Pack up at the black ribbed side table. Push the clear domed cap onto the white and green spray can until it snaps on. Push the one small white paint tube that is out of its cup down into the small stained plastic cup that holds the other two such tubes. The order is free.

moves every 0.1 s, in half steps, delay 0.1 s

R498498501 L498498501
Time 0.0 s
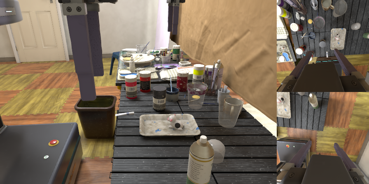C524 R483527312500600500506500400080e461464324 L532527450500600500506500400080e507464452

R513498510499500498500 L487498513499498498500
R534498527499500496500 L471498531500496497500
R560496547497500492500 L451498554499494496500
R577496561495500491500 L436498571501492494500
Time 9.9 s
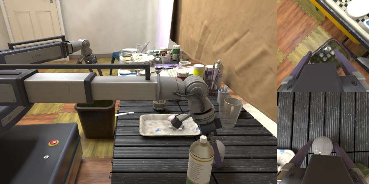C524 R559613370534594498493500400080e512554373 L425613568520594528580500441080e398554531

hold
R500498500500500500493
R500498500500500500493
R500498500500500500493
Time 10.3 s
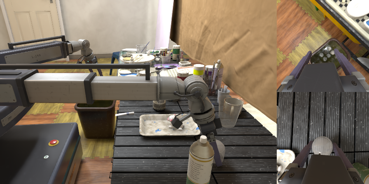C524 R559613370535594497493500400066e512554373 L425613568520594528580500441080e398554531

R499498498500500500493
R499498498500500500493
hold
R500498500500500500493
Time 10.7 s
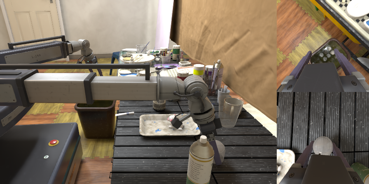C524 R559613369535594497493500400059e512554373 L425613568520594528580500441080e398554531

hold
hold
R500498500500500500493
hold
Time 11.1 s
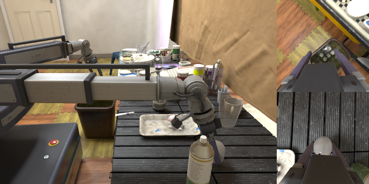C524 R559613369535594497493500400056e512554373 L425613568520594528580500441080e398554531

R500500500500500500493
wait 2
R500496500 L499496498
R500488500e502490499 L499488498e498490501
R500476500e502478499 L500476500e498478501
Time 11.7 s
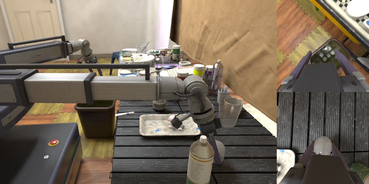C524 R559613369535594497493500400054e512554373 L425613568520594528580500441080e398554531

R500464500e502466499 L500464500e500466503
R500452500e499458498 L500452500e499458498
R500442500e494454499 L500442500e496454495
R500436500e492452499 L500436500e495452494
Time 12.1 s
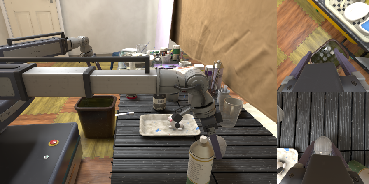C524 R559607370535594497493500400054e512548373 L425607568520594528580500440080e398548531

R500436500e492452499 L500436500e496452495
R500440500e497452500 L500440500e499452498
R500442500e499452498 L500440500e498452501
R500438500e499452498 L500438500e499452498
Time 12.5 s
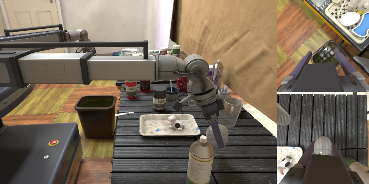C524 R559596370536593497493500400054e511538373 L425597568521593529580500441080e397538530

R499440498e499452498 L499440498e499452498
R499442498e499452498 L499442498e500452500
R500440500e499452498 L500440500e499452498
R500438500e497452500 L500438500e499452498
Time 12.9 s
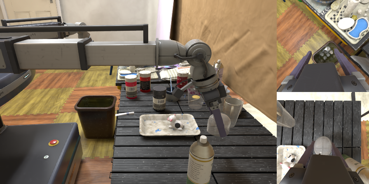C524 R559586369536593497493500400054e511528373 L425587568521593529580500441080e397528530

R500438500e497452500 L500438500e497452500
R500442500e500452500 L500442500e498452501
R500440500e500452500 L500440500e498452501
R500440500e499452498 L500440500e499452498
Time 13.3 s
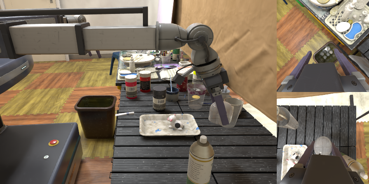C524 R559576369536593497493500400054e511518373 L425577568521593529580500440080e397518530

R500444500e502452499 L499444498e500452500
R500454500e509452498 L500452500e503452508
R500468500e506466498 L500466500e502466506
R499484498
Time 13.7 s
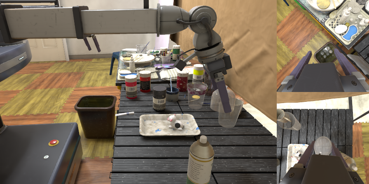C524 R559567370535594497493500400054e512508373 L425567568521594528580500441080e397508530

hold
hold
R500498500
hold
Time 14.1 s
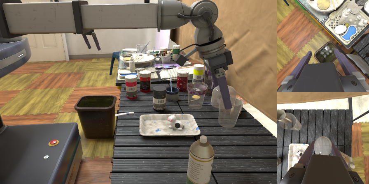C524 R559565369535594497493500400054e512506373 L425565568520594528580500440080e398506531

hold
R485498481500502500500
R470498460500506500500
R456498438500510500500
R447498427500512500500
R441498419500512500500
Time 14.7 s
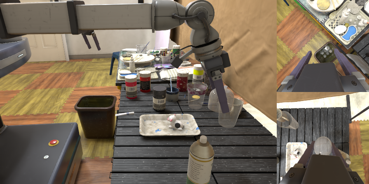C524 R554565363535594496490500401054e507506368 L425565568520594528580500440080e398506531

R440498418500514500500
R441498419500514500500
R442498421500514500500
R453498435500512500500
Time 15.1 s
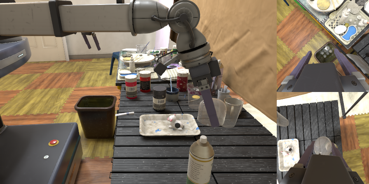C524 R542565347535594493481500402054e496506356 L425565568520594528580500440080e398506531

R467498452500508503500
R483498475
hold
hold
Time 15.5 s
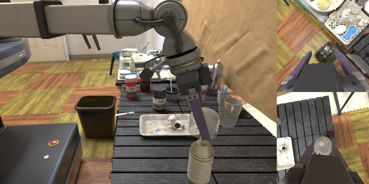C524 R535565337534594491475500403054e490506348 L425565568520594528580500441080e398506531

hold
R505498503500500500500
R509498505
R508498504
hold
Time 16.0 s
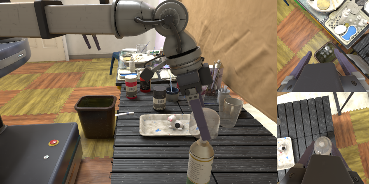C524 R536565337533594491475500403054e491506349 L425565568520594528580500440080e398506531

hold
hold
R500508500e500510500 L500508500e498510501
R500524500e500526500 L500524500e498526501
R500542500e502540499 L500542500e501540504
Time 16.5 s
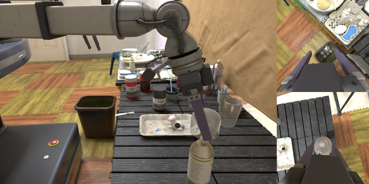C524 R537566337533594491475500403054e491507349 L425566568520594528580500440080e398507531

R500554500e504548499 L500554500e501548504
R500556500e504550499 L500556500e502550506
R500550500e500548500 L500550500e500548500
R500536500e496540501 L499538498e498540497
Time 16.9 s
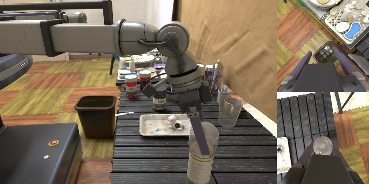C524 R537576337533594491475500403057e492516349 L425576568520594527580500440080e398516531

R500518500500500497493
R500508500501500502500
R500506500502500503493 L503500500500500500500
L503500500
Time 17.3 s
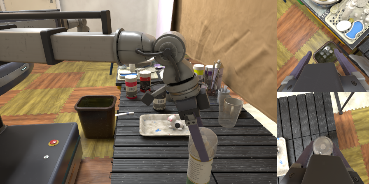C524 R537579337535593491475500403060e491521349 L425580568520594528580500440080e398521531

R500506500501500502504
hold
R501504502501500502504
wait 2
R500502500
R500496500e503494498 L502492499e500494500
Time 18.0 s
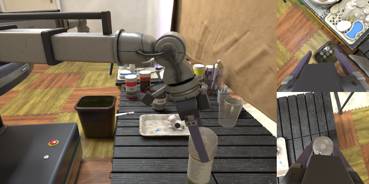C524 R537579337535593490475500403061e491521349 L425580568521594528580500441080e398521531

R500492500e503488498 L502486499e500488500
R500488500e504488499 L500486500e500488500
hold
hold
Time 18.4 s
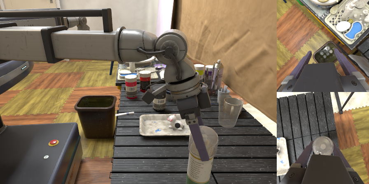C524 R537578337534594491475500403061e491519349 L425578568520594528580500441080e398519531

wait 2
R500504500 L499504498
R500510500 L499508498
R498510501 L500510500
hold
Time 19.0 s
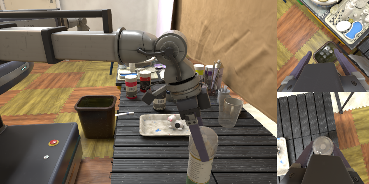C524 R537579337534594491475500403061e491520349 L425579568520594528580500441080e397520531

R500502500
hold
hold
R500502500501500502519
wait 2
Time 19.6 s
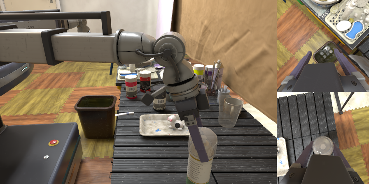C524 R536579337535593491475500403061e491521349 L425580568520594528580500440080e398521531

hold
hold
hold
R487498503
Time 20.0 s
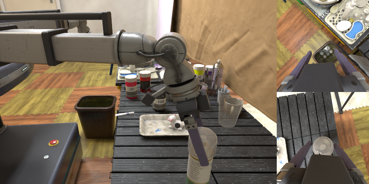C524 R537580337534594491475500403080e491521349 L425580568520594528580500441080e398521531

R459498510
R431498522
R409498537498502501500
R408496558496504501500
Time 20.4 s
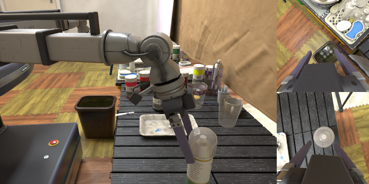C524 R527580340534594491475500403080e484521351 L425580568520594528580500441080e398521531

R420496579493508501500
R435494595490508500500
R444492603488508497500
R448490605488508494493
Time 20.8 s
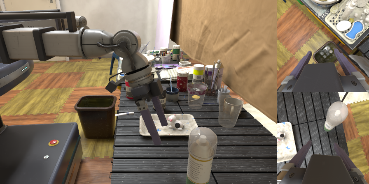C524 R512579356534593484470494405080e468521366 L425580568520594528580500441080e398521531

R450488604488508494500
R453486604488506492500
R454482606490504487500
R454480606492502486493
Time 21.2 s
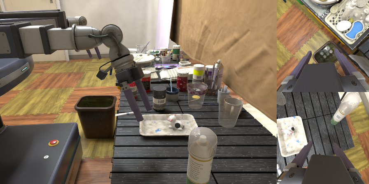C524 R502577377538589474465488407073e455521389 L425580568520594528580500441080e398521531

R454478606492500483500
R457476606493500482493
R457474606495498481500
R457474606497496480493
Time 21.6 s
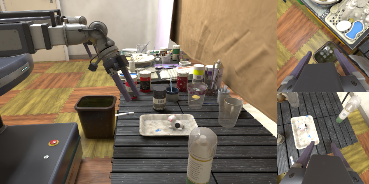C524 R493572398548582469462487408059e441521408 L425580568520594528580500441080e398521531

R457472606498496478500
R457468606501494476493
R457468606503494475500
R462468597504494476500
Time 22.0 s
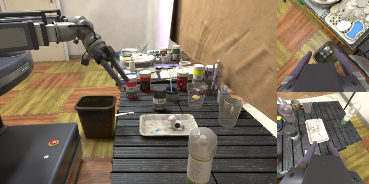C524 R484567420561573469464491407045e427521424 L425580568520594528580500441080e398521531

R469472583505494481500
R477480561504494486500
R484484541504496489500
R492490525
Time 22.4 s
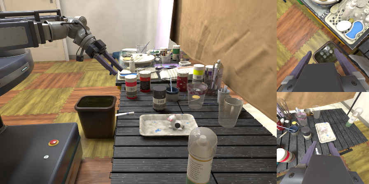C524 R478562435571565473466498406045e416521434 L425580568520594528580500441080e398521531

hold
hold
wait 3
R499502498 L502500499
R499510498e499510498 L502508499e500510500
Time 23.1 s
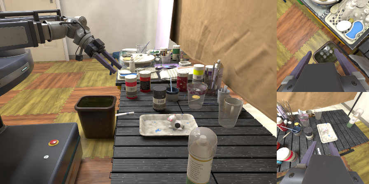C524 R477561437572564474467500406045e414521436 L425580568520594528580500441080e398521531

R500522500e499522498 L500520500e500522500
R500536500e499536498 L499534498e500536500
R500548500e500544497 L499548498e501544502
R502558499e503548498 L502558499e505548506
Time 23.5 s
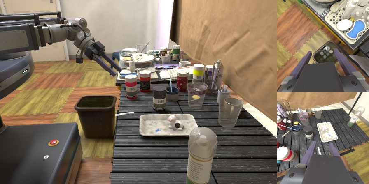C524 R477565437572564474467500406045e414525436 L425584568520594528580500441080e398525531

R502560499e505550496 L500560500e506550508
R502558499e503548498 L500560500e504548505
R499554498e500548497 L500556500e501548502
R499554498e500548497 L502558499e501548502
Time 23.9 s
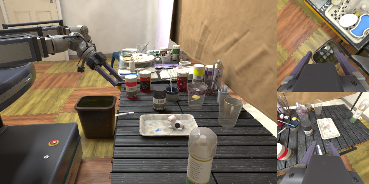C524 R477576437571566475467500406045e415535436 L425594568519594526580500441080e398535532

R500552500e499548498 L502558499e500548500
R500552500e499548498 L499556498e500548500
R500552500e499548498 L499556498e500548500
R500552500e500548497 L500556500e500548500
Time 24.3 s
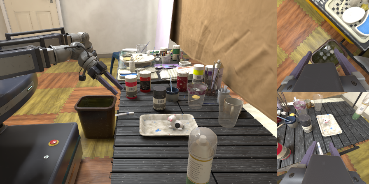C524 R477586437571566475467500406045e414545436 L425604568519594526580500440080e398545532

R502554499e500548497 L500558500e502548503
R502554499e500548497 L500558500e501548502
R500552500e500548497 L500556500e500548500
R500548500e496548498 L502552499e499548498
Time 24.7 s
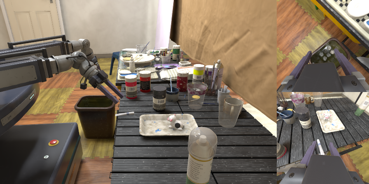C524 R477596437571566475467500406045e414555436 L425614568519595526580500440080e398555532

R499540498e493548498 L502544499e495548494
R499528498e496534498 L500530500e496534495
R500512500e498516497 L500514500e499516498
Re499502498 Le500502500
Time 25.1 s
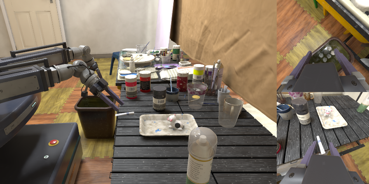C524 R477604437572564474467500406045e414564436 L425623568520594527580500440080e398564531

hold
hold
hold
R505500496500496500500
R509500495
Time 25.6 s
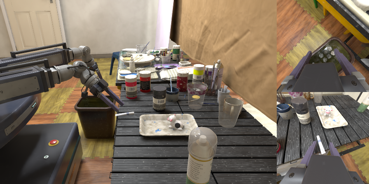C524 R477604437572564474467500406045e414564436 L425623568520594528580500441080e398564531

R508500497502496499500
R503498498
R500498497
hold
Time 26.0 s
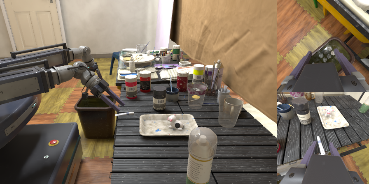C524 R478605437573564476469500405045e414564435 L425623568520594527580500441080e398564531

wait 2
R500500500
R500510500e501510502 L499508498e500510500
R500526500e501526502 L499524498e500526500
R502540499e501540502 L500540500e500540500
R502544499e501544502 L500542500e501544502
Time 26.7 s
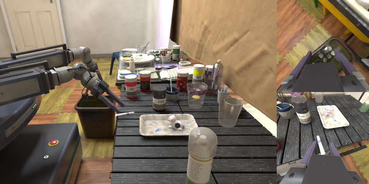C524 R478607437573564476469500405045e414566435 L425625568520594528580500441080e398566531

R502536499e501536502 L500534500e500536500
R500518500e500520500 L500518500e500520500
hold
L502500499
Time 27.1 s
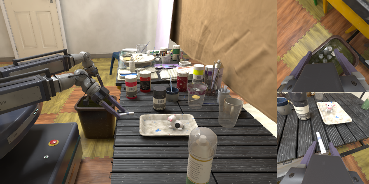C524 R479613437574563476469500405045e414573435 L425632568521594528580500441080e398573531

hold
hold
hold
R500508500501500504492
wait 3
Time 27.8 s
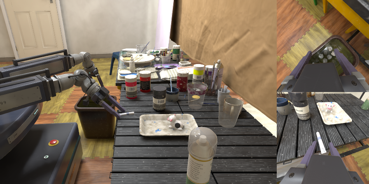C524 R479613437574563476469500405044e414574435 L425632568521594528580500440080e398574531

R499508496501502504492
R499508496
R500508497501500504492
hold
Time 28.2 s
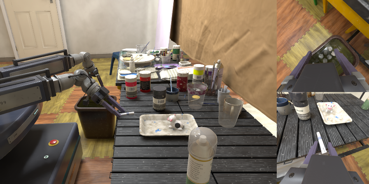C524 R479613437574563476469500405033e414574435 L425632568521594528580500441080e398574531

R500508497501500504492
hold
R500508497501500504492
hold
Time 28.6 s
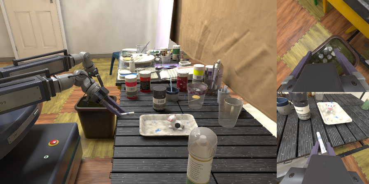C524 R478613437574563476469500405022e414574435 L425632568521594528580500440080e398574531

R503508498501500504492
hold
R503508498501502504494
hold
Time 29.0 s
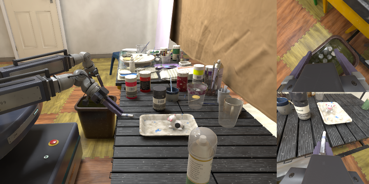C524 R478613437574563476470500405015e413574435 L425632568521594528580500441080e398574531

R503508498501502504494
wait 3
R503506498 L500496500
R503498498e506490498 L500490500e500490500
R503486498e506478498 L502478499e500478500
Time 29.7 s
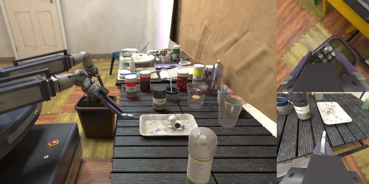C524 R478613437574563476469500405015e414573435 L425632568521594528580500440080e398573531

R503468498e503466498 L502464499e500466500
R500452500e499456498 L500450500e499456498
R499442498e496452498 L500440500e496452495
R499436498e493450498 L500436500e495450494
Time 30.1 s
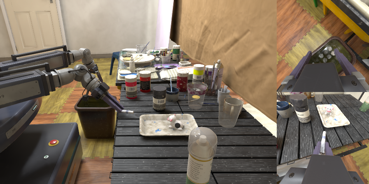C524 R479606437573564476469500405015e414568435 L425625568521594528580500440080e398568531

R500440500e494452499 L500436500e496452495
R500444500e497452500 L500440500e499452498
R500444500e499452498 L500438500e499452498
R500444500e498452497 L502440499e499452498
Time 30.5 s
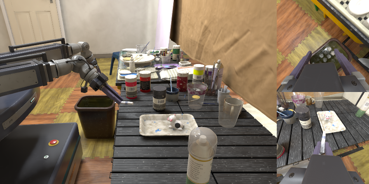C524 R479596437574563475469500405015e414557435 L425615568521593529580500440080e397557530

R500446500e499452498 L502440499e499452498
R502444499e498452497 L500440500e499452498
R500444497e498452497 L499440498e499452498
R500444497e498452497 L499440498e499452498
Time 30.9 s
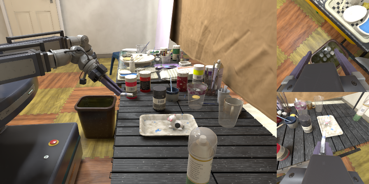C524 R479586437574563475469500405015e414547435 L425605568521593529580500441080e397547530

R500444500e499452498 L500440500e499452498
R500444500e499452498 L500440500e500452500
R500444500e499452498 L500438500e499452498
R500446500e499452498 L502440499e499452498
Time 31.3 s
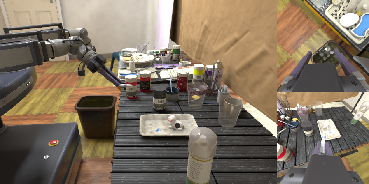C524 R478575437574563475469500405015e414537435 L425595568521593529580500440080e397537530

R500450500e500452497 L502446499e501452502
R502460499e503454498 L502456499e505454506
R500474497e502470496 L500470500e504470505
hold
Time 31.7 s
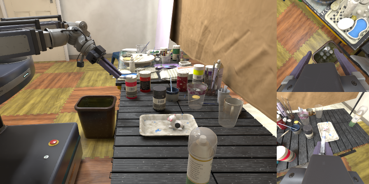C524 R479567437573564476469500405015e414528435 L425586568520594528580500441080e398528531

hold
hold
hold
R503498500503500500500
R515502503510502500500
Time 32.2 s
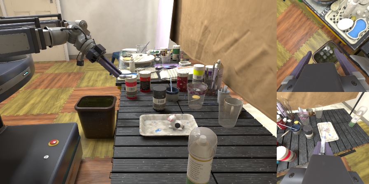C524 R478566437573564476469500405015e414526435 L425585568520594528580500441080e398526531

R532508505518506501500
R550510509528508500500
R563512511536510500500
R567510513538512500500
